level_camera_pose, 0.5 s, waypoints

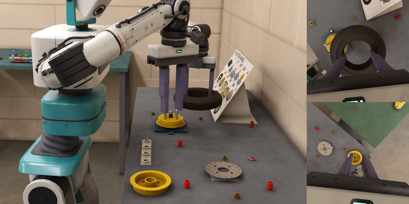R 56 335 1028, 0 100 0, -86 0 -51, 34. L 195 473 1611, 1 100 0, 98 -1 -22, 86. Base. Camera 1486, 1 30 95, 100 -2 0
R514584507500600500414500449034 L549618653501600500598499478086 B500500500

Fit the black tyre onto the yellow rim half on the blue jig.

R514584507501600500414500449034 L523622665500600500600500498088
